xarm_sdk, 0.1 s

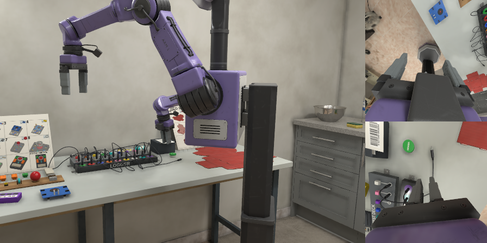R 395 -471 123, -7 -20 -98, -93 37 -1, 19. L 537 151 429, 0 0 -100, 0 -100 0, 94. Base. Camera -127 1146 503, 26 -95 -16, -97 -26 1
right.set_servo_cartesian([394.8, -471.2, 123.1, -179.5, -12.0, -111.7])
right.set_gripper_position(173)
left.set_servo_cartesian([536.6, 150.6, 428.8, -180.0, 0.0, 0.0])
left.set_gripper_position(850)
base.move(0.0, 0.0, 0.0)

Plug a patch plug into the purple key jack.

right.set_servo_cartesian([371.2, -460.5, 90.3, -179.5, -32.8, -113.2])
left.set_servo_cartesian([536.6, 150.5, 428.8, -179.9, 0.0, 0.0])
base.move(-0.1, 0.0, 0.0)
